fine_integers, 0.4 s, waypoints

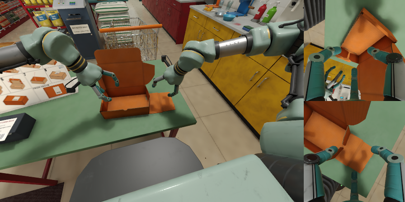R 507 -189 142, 39 25 -89, -3 -96 -28, 93, tips 0 -54 147, 47 27 147, -47 27 147. L 500 81 180, 3 -38 -93, 55 78 -30, 74, tips 0 45 147, 39 -22 147, -39 -22 147. Base. Camera 99 -18 548, 62 -16 -77, -25 -97 0
50705,-18888,14203,-28139,1152,-5586,9253,0,-5438,14669,4708,2727,14697,-4687,2683,14665,49951,8125,18002,8374,28312,-5412,7373,0,4485,14651,3910,-2227,14661,-3873,-2243,14671,0,0,0

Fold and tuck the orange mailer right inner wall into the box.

51125,-23881,13074,-26535,-11660,-9070,9235,0,-5473,14668,4693,2741,14706,-4658,2660,14665,54003,5631,8935,1837,31320,-25,7412,0,4418,14686,3908,-2223,14682,-3935,-2211,14685,-1,-12,4
